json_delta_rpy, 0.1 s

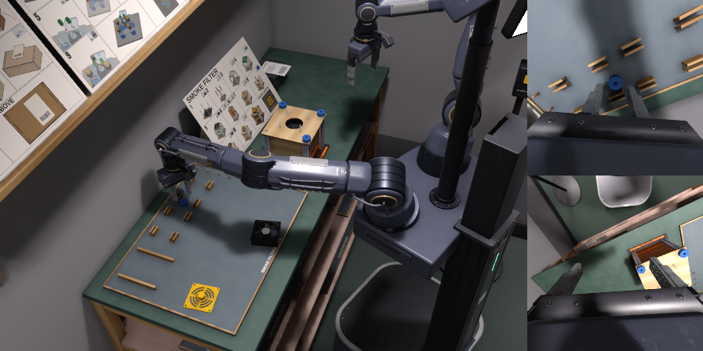R 362 -105 328, 0 0 -100, 0 100 0, 110. L 635 473 59, 0 0 -100, 20 98 0, 39. Base. Camera -480 1140 1345, 53 -49 -70, -72 -69 -7

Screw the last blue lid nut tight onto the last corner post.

{"left": {"position": {"x": -0.7, "y": 0.0, "z": -9.3}, "rotation": {"roll": -0.1, "pitch": 0.1, "yaw": -1.1}}}
